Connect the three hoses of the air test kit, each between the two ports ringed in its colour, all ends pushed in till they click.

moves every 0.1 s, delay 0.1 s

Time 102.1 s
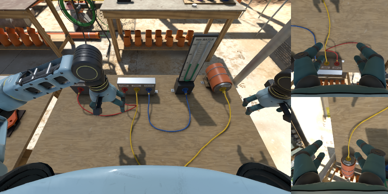C558 R615605304539592508408538505081t518452631i519549631m481548631r481452631e625548230 L463605305500600500400500497080t519549631i519452631m481452631r481548631e392569283 E500557

hold
hold
hold
hold
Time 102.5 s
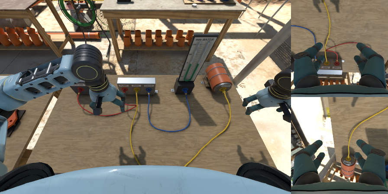C558 R615605304539592508408538505081t518452631i519549631m481548631r481452631e625548230 L463605305500600500400500496080t519549631i519452631m481452631r481548631e392569283 E500557

hold
hold
hold
hold
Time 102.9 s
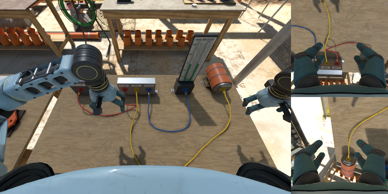C558 R615605304539592508408538505081t518452631i519549631m481548631r481452631e625548230 L463605305500600500400500496080t519549631i519452631m481452631r481548631e392569283 E500557

done
